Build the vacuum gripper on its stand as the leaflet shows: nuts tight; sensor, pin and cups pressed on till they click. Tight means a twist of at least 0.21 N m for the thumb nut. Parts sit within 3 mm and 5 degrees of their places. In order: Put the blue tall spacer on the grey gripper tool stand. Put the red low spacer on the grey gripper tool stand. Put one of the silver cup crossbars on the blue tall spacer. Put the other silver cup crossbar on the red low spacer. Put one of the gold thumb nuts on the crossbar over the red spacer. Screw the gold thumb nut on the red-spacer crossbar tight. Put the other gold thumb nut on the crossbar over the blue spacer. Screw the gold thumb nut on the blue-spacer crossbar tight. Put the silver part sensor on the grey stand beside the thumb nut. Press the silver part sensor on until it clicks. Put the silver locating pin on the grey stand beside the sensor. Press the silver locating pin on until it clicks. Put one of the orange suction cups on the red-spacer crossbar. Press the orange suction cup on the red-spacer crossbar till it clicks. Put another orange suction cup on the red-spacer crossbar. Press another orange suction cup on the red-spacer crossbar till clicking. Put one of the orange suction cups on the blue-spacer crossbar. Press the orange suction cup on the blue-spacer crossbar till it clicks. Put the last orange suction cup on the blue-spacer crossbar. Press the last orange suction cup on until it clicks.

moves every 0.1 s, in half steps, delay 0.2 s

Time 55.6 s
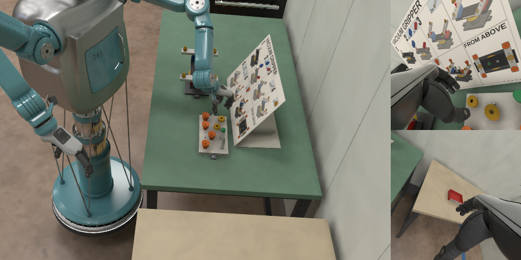C547 R435766456500600500588500452096t515488623i521606624m504606625e371668496 L558822580500600501417500445046t515484624i521422625m504423625e526732624

hold
hold
hold
L500514500t500497500i500503500m500503500
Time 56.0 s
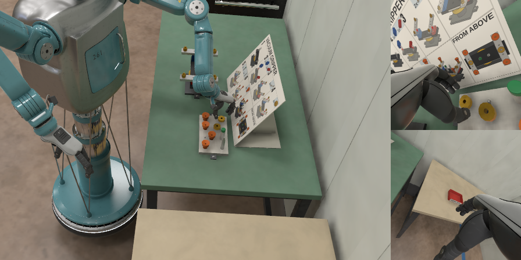C547 R435766456500600500588500452096t515488623i521606624m504606625e371668496 L559828580500600500413500450046t515484624i521422625m504423625e525737625

L499528498t500492500i500508500m500508500
L499530498t500488500i500512500m500512500
L499522498t500497500i500502500m500501500
L500512500t501488498i499507498m500503499
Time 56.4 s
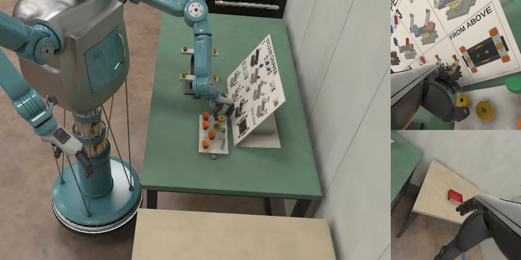C547 R435766456500600500588500452096t515488623i521606624m504606625e371668496 L559832580500600500413500450037t515479624i521427625m504428625e525739624

L500506500t500503500i500504500m500504500
Lt500493498i500507499m500505499
Lt501484495i500511497m500506498
Lt502475492i499514495m500506497
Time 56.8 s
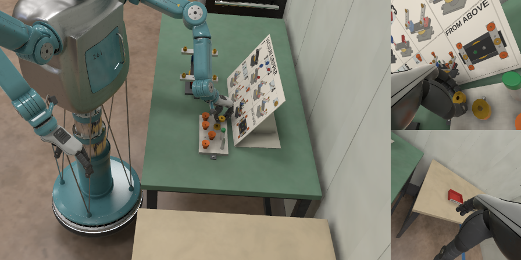C547 R435766456500600500588500452096t515488623i521606624m504606625e371668496 L559834580500600500413500450026t516473624i521433625m504432625e524741623

L500496500
L500476500t502482495i499511497m500506499
L498454504500494500500
L488432519500472500500t502483495
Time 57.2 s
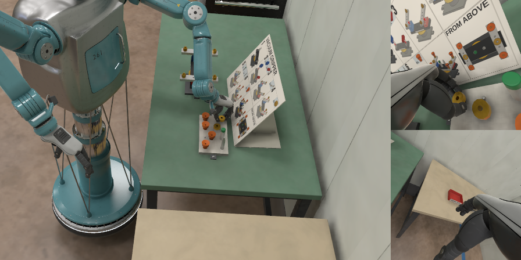C547 R435766456500600500588500452096t515488623i521606624m504606625e371668496 L559834580500600500413500450022t515471623i521435625m504434624e524741623

L479420535500450500500t502484496i499511497m501505498
L472424544500432500500t502485496
L469438550500424500500t502484496m501506498
L468450551503422501500t502483495
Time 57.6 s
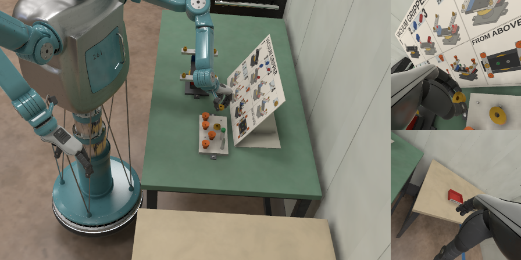C547 R435766456500600500588500452096t515488623i521606624m504606625e371668496 L556819585501600499428500430022t515471624i521435625m504434625e526733627

L466456552503420501500
L466460552501420502500
L466464552501420502500t502485495i500510497m500505498
L469468553501420502500e505488541
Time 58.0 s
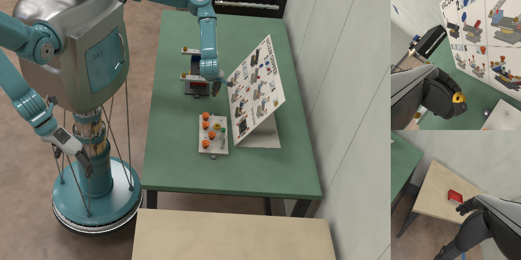C547 R435766456500600500588500452096t515488623i521606624m504606625e371668496 L550810594501600500470500405022t516471624i521435625m504434625e527730632

L469472553501420502500e504474542
L468476551501420502500
L466480552501420502500
L467488554502420503500t501483495i499512497m500506498
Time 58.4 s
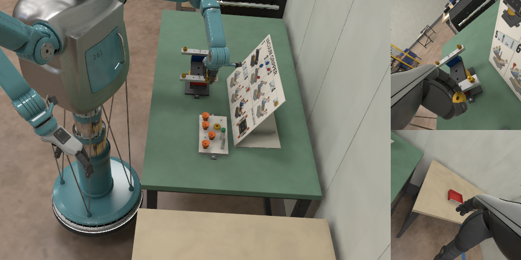C547 R435766456500600500588500452096t515488623i521606624m504606625e371668496 L543802606501600500534500406022t516471624i521435625m504434625e529726641

L468496551501422502500
L475514540501438502500
L481528527501458502500
L492524514501478502500t502484495i499511496
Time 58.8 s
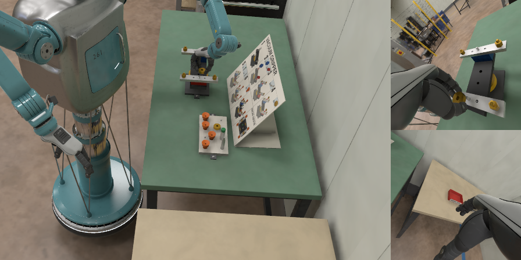C547 R435766456500600500588500452096t515488623i521606624m504606625e371668496 L536800617500600501579500438022t516471624i521435625m504434625e528726655

Lt502485496m501505498
Lt501491498i499507498m501503499
hold
Lt501489497i500507498
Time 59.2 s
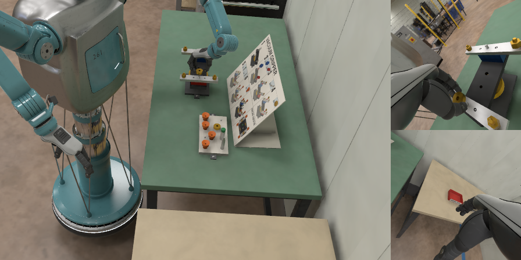C547 R435766456500600500588500452096t515488623i521606624m504606625e371668496 L534804620499600501587501450022t516472624i521435625m504434625e527728661

L501502497
L502506496
L501508497
L501508497t501488497i499508498
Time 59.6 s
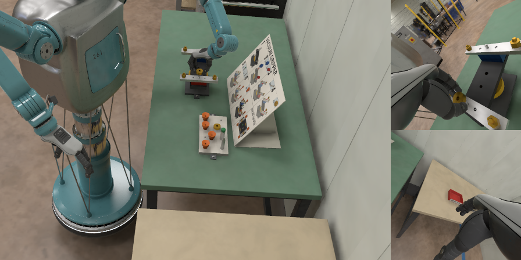C547 R435766456500600500588500452096t515488623i521606624m504606625e371668496 L534804619499600501587501450023t516472624i521435625m505434625e527728660

L500512500499500503500
L500514500
L500514500500500500500
L500512500
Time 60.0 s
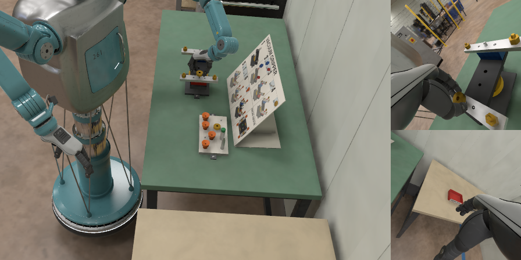C547 R435766456500600500588500452096t515488623i521606624m504606625e371668496 L534807619498600501587502450023t516472624i521435625m505434625e527730659

L500508500500508500500
L500502500500518500500
L502500499500538500500e506490478
L501500497500560500500
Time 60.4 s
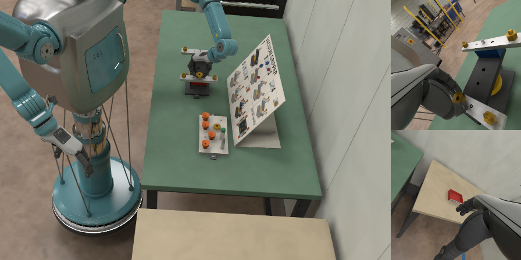C547 R435766456500600500588500452096t515488623i521606624m504606625e371668496 L534808619498600501585502448023t516472624i521435625m505434625e527731658

L501500497500584500500
L501500497500602500500t501487496i500509497m500505498
L499502498500610500500t501486496i500510497
L498502497500612500500t501485496i500511497e500480493
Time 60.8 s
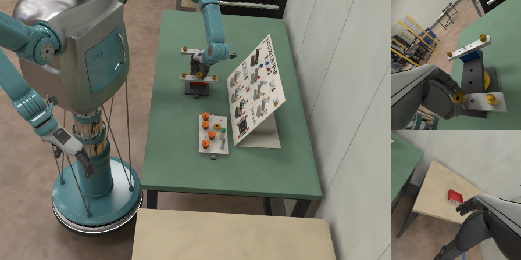C547 R435766456500600500588500452096t515488623i521606624m504606625e371668496 L535808619498600501549502413023t516472624i521434625m505434625e528729654

L499500498500610500500t501483495i499512496m500506498
L499500498500610500500t501482495i499513496
L497502499499612498500t501481494i499514496m500507498e495474524
L497502499500612500500e491492552
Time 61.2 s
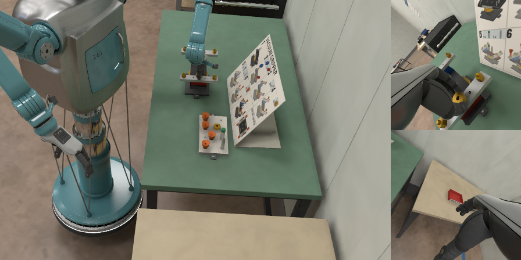C547 R435766456500600500588500452096t515488623i521606624m504606625e371668496 L534808618500600502470502405022t516471624i521435625m504434625e528725653

L496502500500610500500e480526593
L496502500498610501500t501483495e465538622
L496502500498612501500e445538636
L496502500500612500500t501485496i499513496e425538641
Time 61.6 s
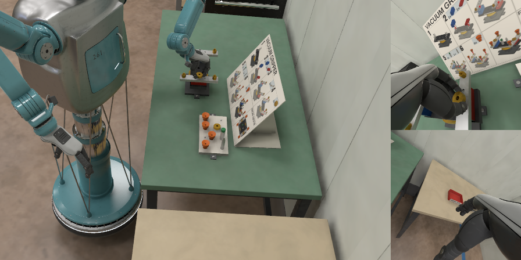C547 R435766456500600500588500452096t515488623i521606624m504606625e371668496 L534809618502600501410502457022t516471624i521434625m504434625e526724664

L497502502500612500500i500512496m501506498e414524629
L498502504499610498500t501486496
L499502505498596501500
L499502505499582503500t501486496i499511497
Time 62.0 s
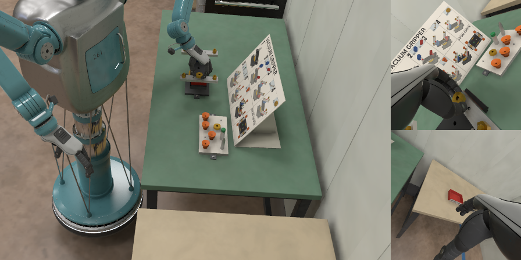C547 R435766456500600500588500452096t515488623i521606624m504606625e371668496 L533809618502600501407502537022t516471624i521435625m504434625e512731691

L499502503498570501500
L499502503497544502500
L501500502
hold
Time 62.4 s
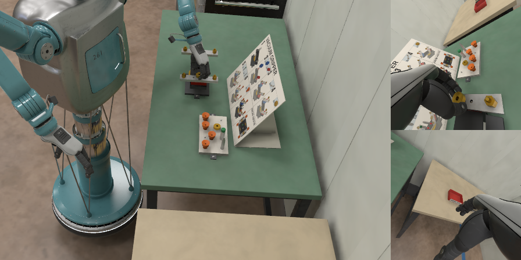C547 R435766456500600500588500452096t515488623i521606624m504606625e371668496 L533809618502600499442502582022t515471624i521435625m504434625e503729702

L501502502500498500500
hold
Lt501489497i500509497m500505498
Lt501491498i500507498m500504499
